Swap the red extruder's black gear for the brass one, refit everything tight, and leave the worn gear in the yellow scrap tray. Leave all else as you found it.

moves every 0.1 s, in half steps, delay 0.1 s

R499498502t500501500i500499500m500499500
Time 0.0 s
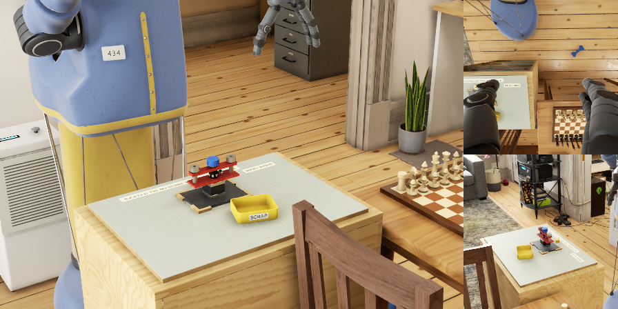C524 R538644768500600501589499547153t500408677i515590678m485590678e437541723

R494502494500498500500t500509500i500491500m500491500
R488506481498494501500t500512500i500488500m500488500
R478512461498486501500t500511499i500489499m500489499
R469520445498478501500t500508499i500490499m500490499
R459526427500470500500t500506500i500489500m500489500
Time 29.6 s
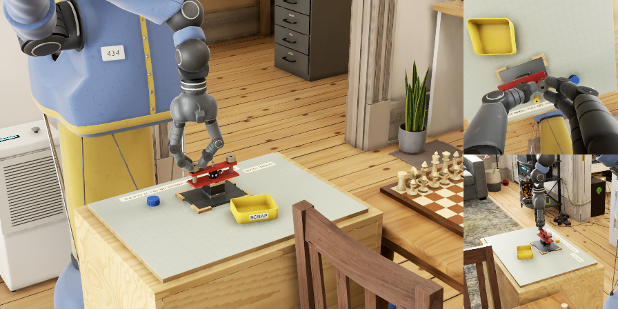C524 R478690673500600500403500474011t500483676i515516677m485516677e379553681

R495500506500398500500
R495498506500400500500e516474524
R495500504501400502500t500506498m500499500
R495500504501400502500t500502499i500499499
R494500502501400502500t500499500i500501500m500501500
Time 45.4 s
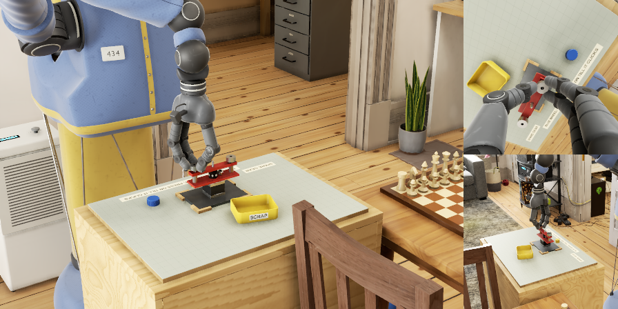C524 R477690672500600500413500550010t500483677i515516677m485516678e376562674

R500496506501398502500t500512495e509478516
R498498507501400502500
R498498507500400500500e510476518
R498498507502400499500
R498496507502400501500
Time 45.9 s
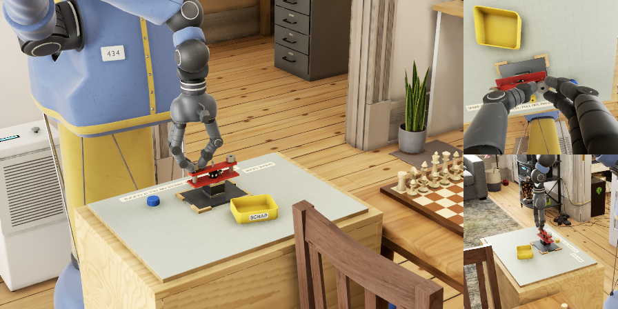C524 R478690673500600500408500460010t500483677i515516677m485516678e378555680

R497496505501398502500e513474521
R497494505500398500500
R497494505500400500500e511474524
R497496503501400502500
R497496503501404502500
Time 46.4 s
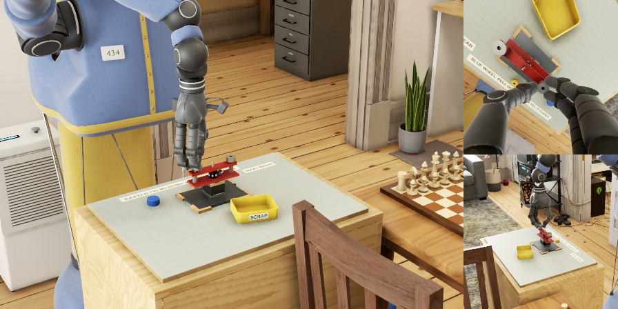C524 R477689674500600500478500402010t500484676i515517677m485517678e381547686

R499496502500438500500
R499496502500476500500
Rt500509496i500494498
Rt500507497i500496499m500494498
R501496502500504500500
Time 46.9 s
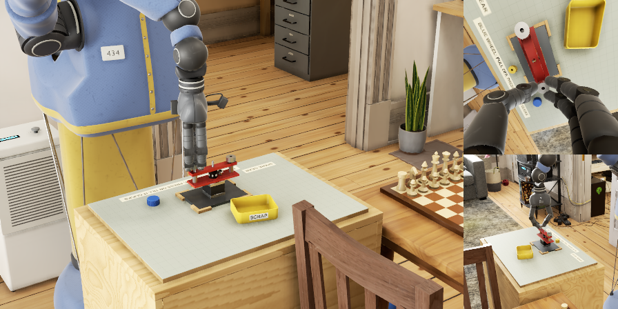C524 R476689674500600500516500401010t500484676i515517677m485517678e383544689

R501484502500536500500e483522478
R500472500500572500500i500495499e468536464
R490472486499592498500t500508497e452558446
R478480469500600500500t500509496i500494498m500493497e450560446
R465498448500604500500t500510496i500493498m500492497
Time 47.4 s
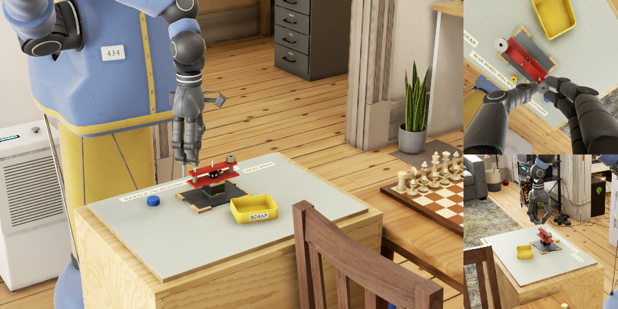C524 R475685671500600500463500407011t500484676i515517678m485517678e376550683

R459512433498604501500t500511496i500492497m500491497
R454524430498606501500
R457528434498608501500t500510496e462552465
R463534447498606501500e472550469
R470540457498606501500e476554470
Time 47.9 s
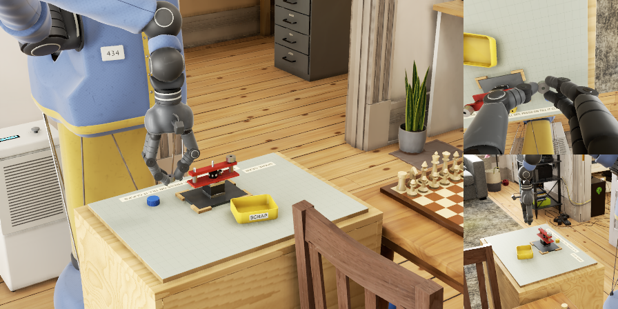C524 R463690653500600501402500480010t500484676i515517678m485517678e363564672

R480548468498606501500e484560467
R485554477498604501500e488562468
R493560490498602501500e494564468
R497562497498598501500e499566471
R501550502498584501500e501554477
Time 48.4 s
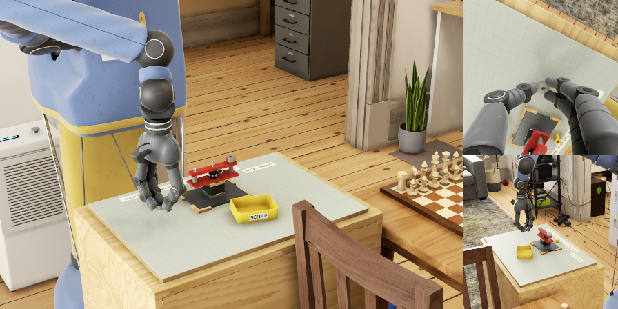C524 R459705646500600501427499569010t500484676i515517678m485517678e358579664

R501534504498564501500t500508497i500494498m500493497e499540484
R501514504498536499500t500503499i500498499m500497499e500522492
Rt500499500i500501500m500501500
R501496502500502500500t500498500i500502500m500502500
Rt500497500i500503500m500503500
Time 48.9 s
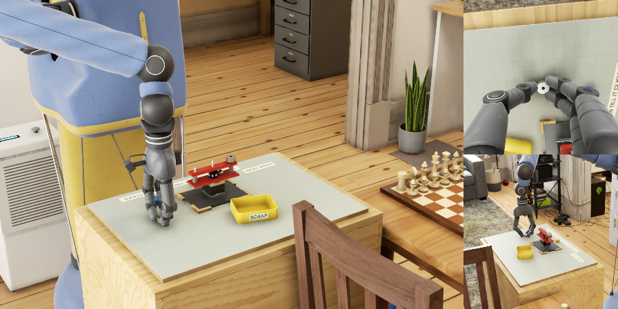C524 R458712646500600500460500591013t500483677i515518678m485518678e358587661

Rt500496500i500504500m500504500
Rt500493500i500507500m500506500
Ri500504500m500504500
Ri500501500
hold
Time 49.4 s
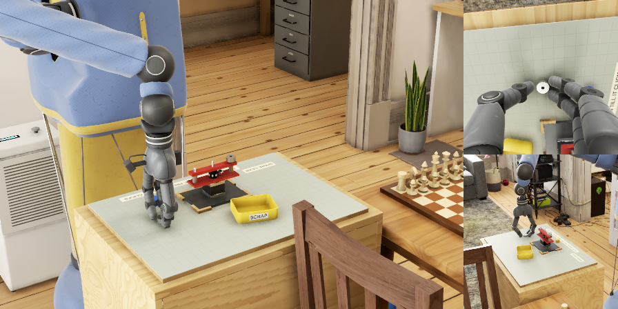C524 R458712646500600500460500592026t500476677i515524678m485524678e358587661

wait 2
R501478504500504500500
R501458504500512500500i500501500
R501434502498534501500
R501422504498556501500
R507420508500574500500e496464516
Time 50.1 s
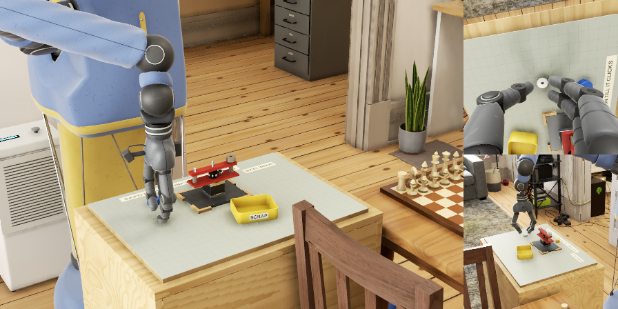C524 R458704646500600500471500596027t500475677i515524678m485524678e357584662

R512434513500584500500e508452520
R522448523500590500500e517468514
R528460531500592500500e520492502
R534472536500590500500e526506496
R539480540500586500500e532510494
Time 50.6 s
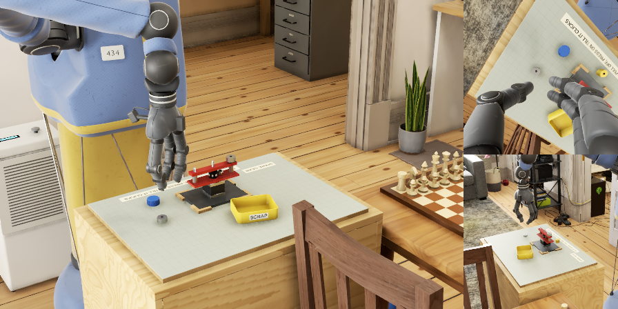C524 R463688651500600500546500589027t500475677i515524678m485524678e358575666

R544486549500586500500e538514495
R554488559500584500500e548514494
R560492565500582500500e557514495
R565492568500582500500e561514496
R567494569500580500500e565516499
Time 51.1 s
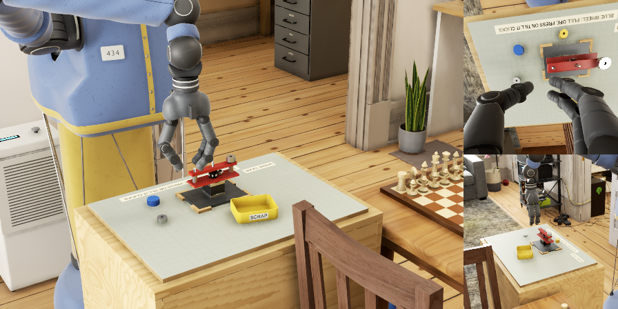C524 R475685664500600500595500530027t500475677i515524678m485524678e370577665

R567492569499578498500e567516500
R565492570499576498500e568500511
R562492567499574498500e566476524
R552494555500570500500e557454535
R538494541500564500500e541442540
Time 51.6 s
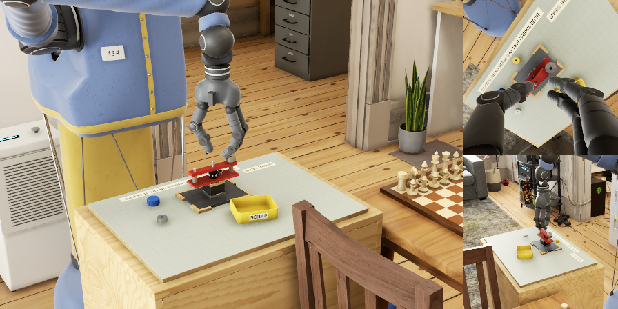C524 R493683681500600500592500460027t500475677i515524678m485524678e388576668

R520494523499542498500e518460526
Re502488508
hold
R500498500502500499500
hold
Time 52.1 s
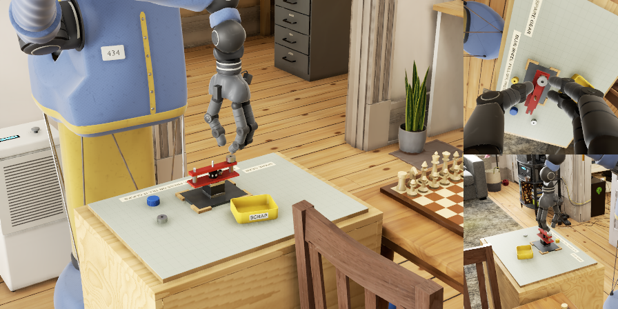C524 R498683687500600500575500434027t500475677i515524678m485524678e394567674

R501498504
hold
hold
hold
hold
R501514502
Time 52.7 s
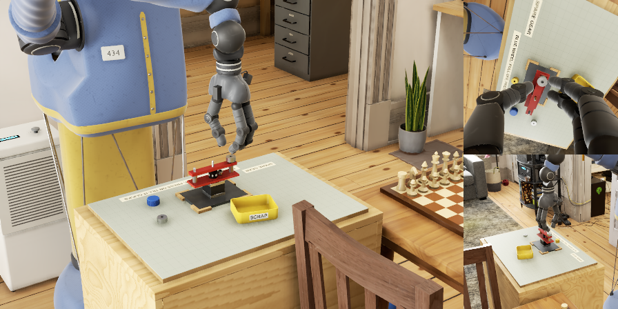C524 R498683687500600500575500434027t500475677i515524678m485524678e394567674

R501530502t500504500i500496500m500495500
R502534501t500505500i500495500m500494500
R502528501t500505500m500494500
R501516504t500505500i500495500m500494500
Rt500505500i500495500m500494500e500500500
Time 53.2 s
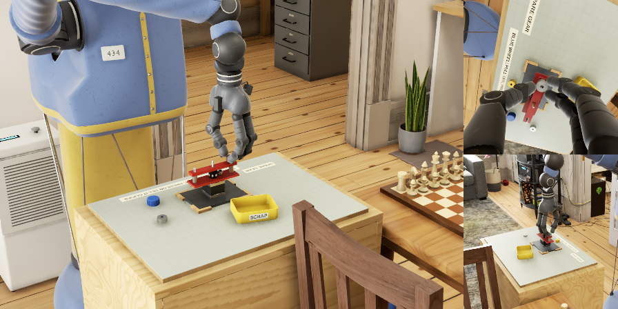C524 R498690686500600501575501434018t500479677i515520678m485519678e395572672

Rt500501500i500495500m500494500
Rt500501499i500499500m500498499
Rt500507497i500497498m500494497
Rt500513495i500493497m500490495
R499498502500496500500t500516494i500490496m500487495
R501496502500482500500
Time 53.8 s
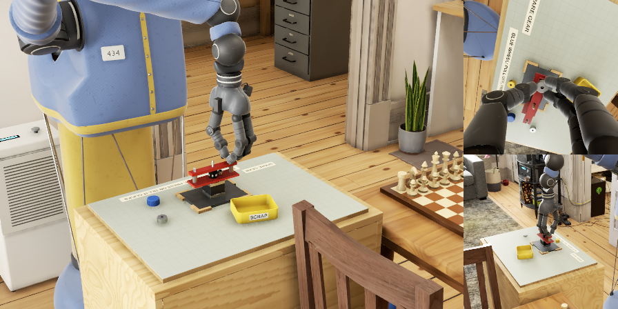C524 R498690687500600500575500434011t500482676i515516677m485515678e395571672

R501496502500462500500
R501498502500436500500e503484510
R500498500500414500500
R500496500500404500500e505474517
R500496500500402500500
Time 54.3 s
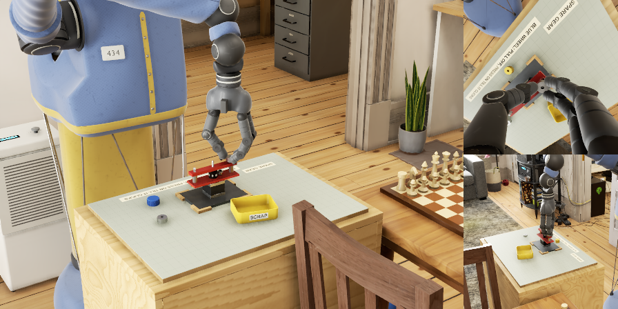C524 R498690686500600500596500474010t500484676i515516677m485515678e395568674

R500498500500402500500
R502496501500402500500e508474520
R502496501500402500500
R502496501500400500500e511472524
R502498501500398500500
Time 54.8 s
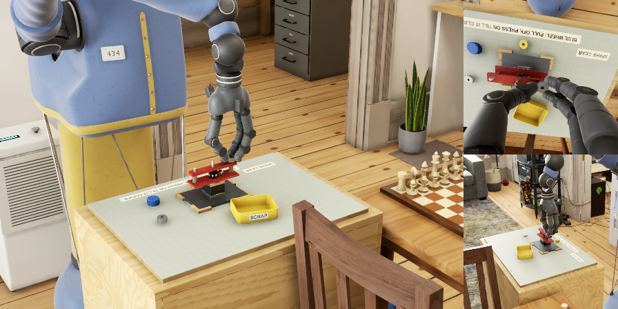C524 R498690686500600500575500567010t500484676i515516677m485515678e397560680

R502498501500398500500e514472525
R503496503500398500500
R501496504500398500500
R501498504500398500500e517472528
R501498504501398502500
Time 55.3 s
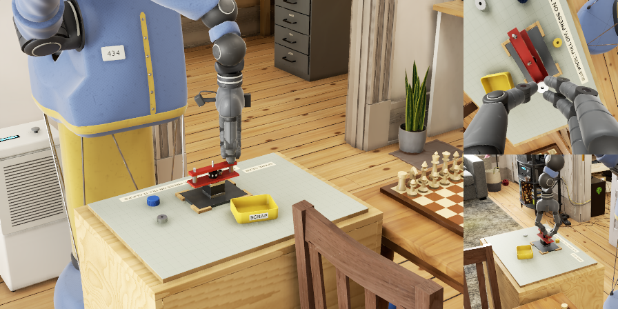C524 R499690685500600500489500599009t500483676i515515677m485515678e400552687

R501496504501398502500
R501498504500398500500e516474531
R499498504500398500500
R499496504500398500500
R499498504500398500500e519476534
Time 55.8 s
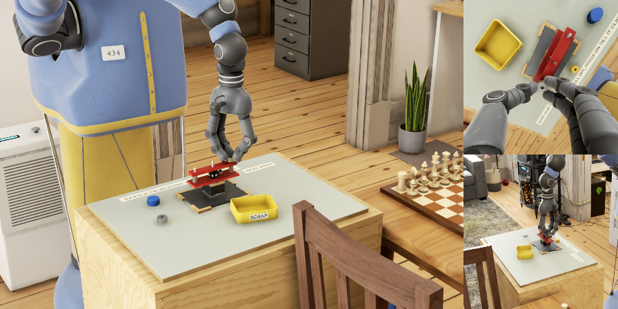C524 R500690686500600500413500549009t500483676i515515677m485515678e405544696

R499498504500398500500
R499496504501396502500e524474539
R497498505501394502500
R497498505501392502500e525476542
R497498503500392500500
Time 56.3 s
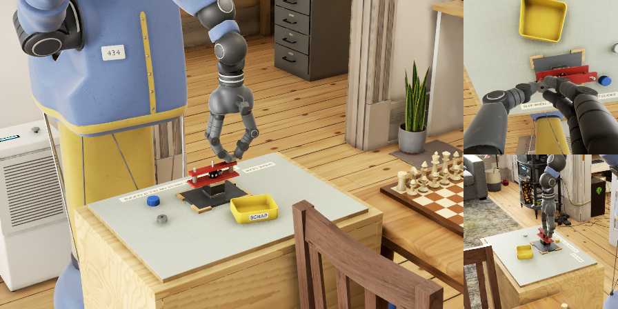C524 R500690687500600500410500456009t500483676i515515677m485515678e410536706

R497496503500394500500e525480542
R497498503501394502500t500513494i500493497
R496498501501396502500t500506498i500496499m500495498
R496498501501400502500t500499500i500501500m500501500e513496517
R496496501500416500500t500498500i500502500m500502500e502502499
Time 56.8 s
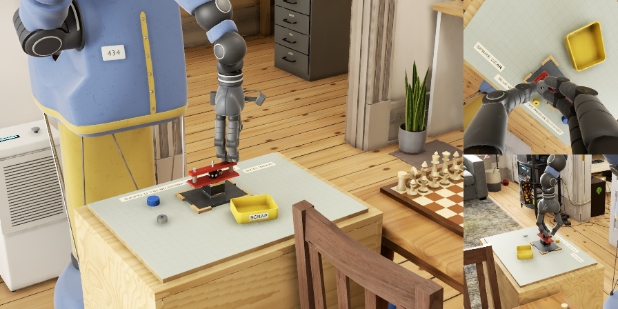C524 R499690687500600500486500401010t500482677i515515677m485515678e416530718

R498498501500454500500t500498500i500503500m500503500
R501498502500486500500t500497500i500503500m500504500
Rt500495500i500506500m500507500
Rt500495499i500506500
Rt500497500i500503501
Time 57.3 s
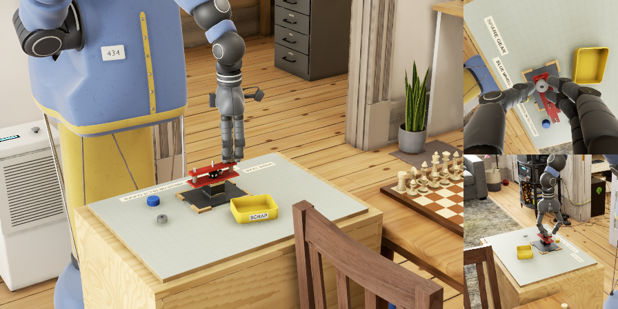C524 R499690687500600500516500401022t500477677i515521678m485521678e416530719

R501498502500516500500
R503498503500556500500
R502498501500590500500t500501500
R502498501500602500500
R502498501498602501500e471540432
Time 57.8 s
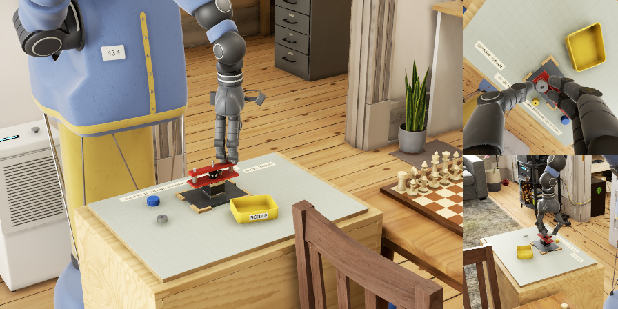C524 R499690687500600501470501405026t500475677i515523679m485523678e413532714

R505498503498602501500e458564404
R502498501498600499500
R500500500498600501500
R503496503498604501500
R503498503500604500500
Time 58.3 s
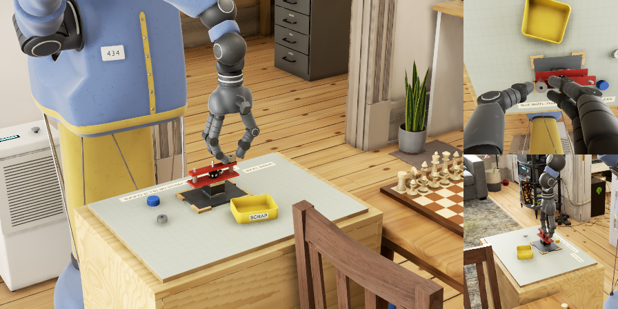C524 R499690686500600500405500468025t500476677i515523679m485523678e404544696

R502498501499602498500
R502500499498602501500e490534467
R500498500498600501500
R501498502498600501500e494532473
R499498502500600500500
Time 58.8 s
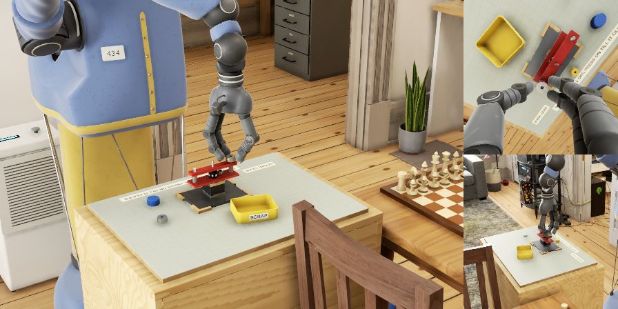C524 R499690686500600500419500558025t500476677i515523679m485523678e400553686

R498498501500602500500e491534471
R498498501500600500500
R499498502498600501500e495532476
R499500504498600501500
R499498504498600501500e495532476
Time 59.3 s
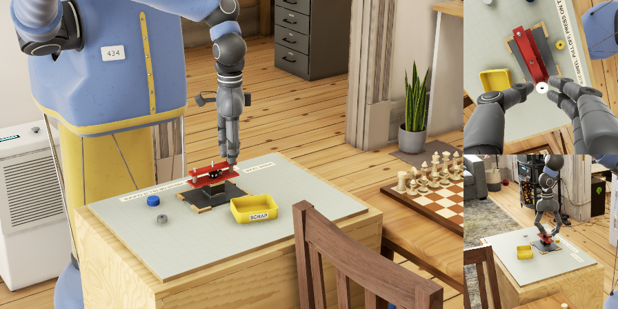C524 R499690685500600500489500599025t500476677i515523679m485523678e397561679

R499498504499600498500
R499498502499596498500e496516489
R499498502500590500500
R500496506500588500500e501516491
R499500504500592500500
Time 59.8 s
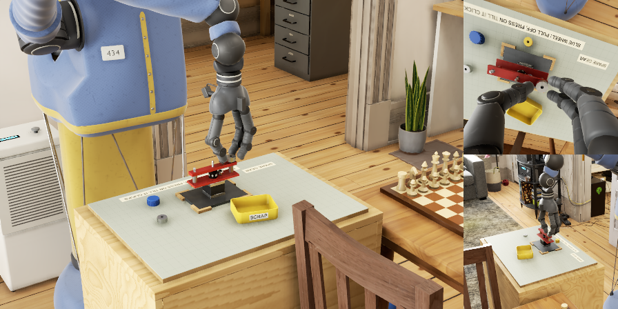C524 R498690686500600500577500564025t500476677i515523679m485523678e396567675

R501498504500598500500
R499498504498600501500e499530484
R501498504498598501500
R502496506500596500500t500505500i500494500m500494500e498526486
R502498506500596500500
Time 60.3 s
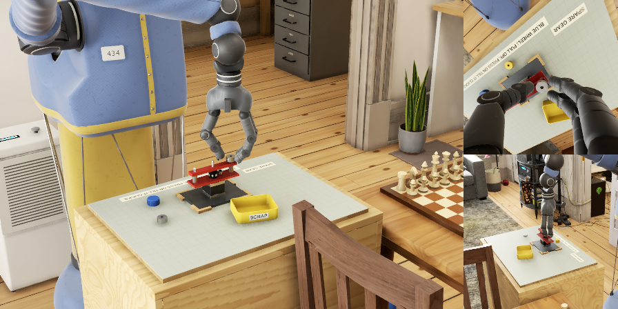C524 R498690686500600500598500480025t500476677i515523679m485523678e395574671

R502498506498590499500t500505500i500494500m500494500
R501498504498558501500t500505500i500494500m500494500e500516492
Rt500505500i500494500m500499500
R501496504500502500500t500501499i500498499m500498499
R501498502t500504498i500496498m500496498
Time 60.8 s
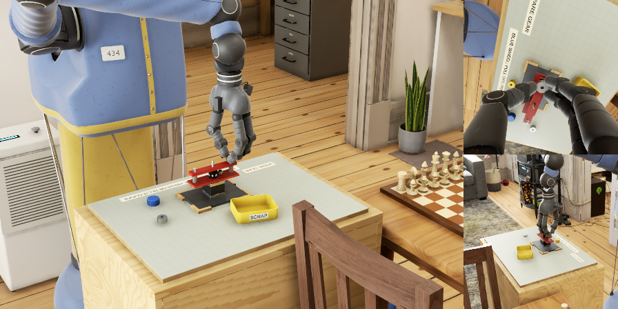C524 R498690687500600500575500434013t500482677i515516679m485517679e395578669

Rt500507497i500494497m500493497
Rt500508497i500493497
R501498502500478500500m500494498
R501498502500440500500e502488506
R501498502500414500500
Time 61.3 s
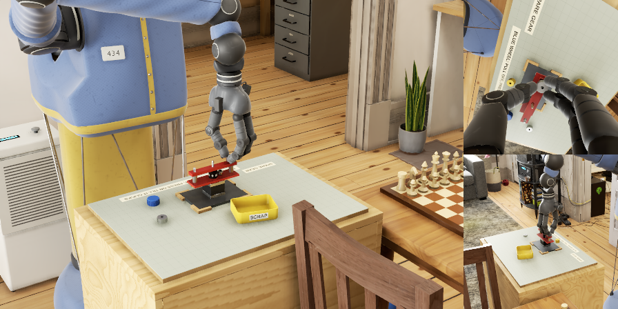C524 R498690687500600500582500443011t500482676i515515678m485516678e395578669

R500498500500404500500e502478512
R500498500501402502500
R500498500501402502500e504476513
R502498499500402500500
R502498499500400500500e503476516
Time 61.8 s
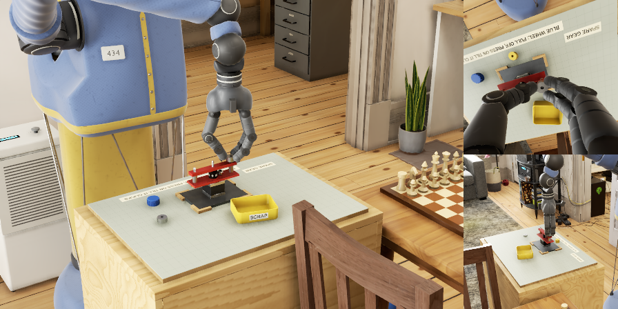C524 R498690686500600500596500528011t500482676i515515678m485516678e395571672

R502498501500398500500
R502498501500400500500e508474519
R502498501500398500500
R502498501501398502500e510472520
R502498501501400502500
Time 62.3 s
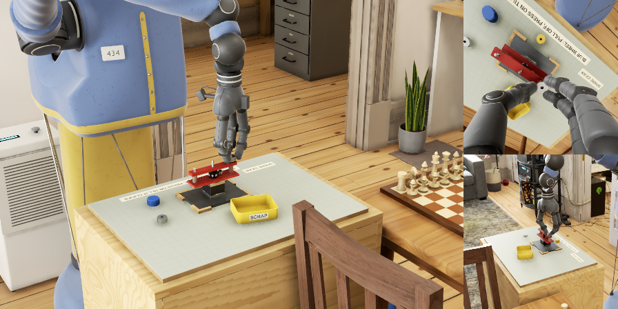C524 R498690686500600500534500594011t500482676i515515678m485515678e396564677

R503498503500400500500e511474522
R503498503500400500500
R503498503500398500500e511472524
R503498503501400502500
R502498506501400502500e514474525
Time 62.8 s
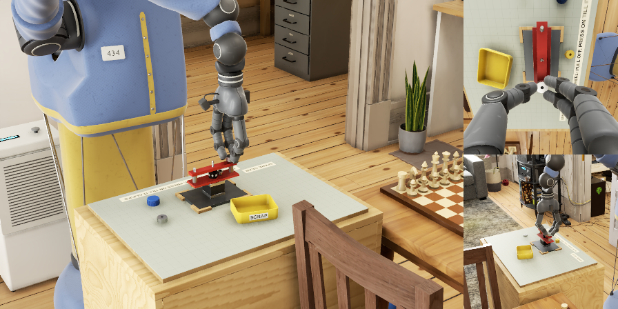C524 R499690686500600500445500583011t500482676i515515678m485515678e399555684

R502498506502398499500
R502498506502398499500e513474528
R502498506500400500500
R502498506500400500500
R500498506500396500500e518474532
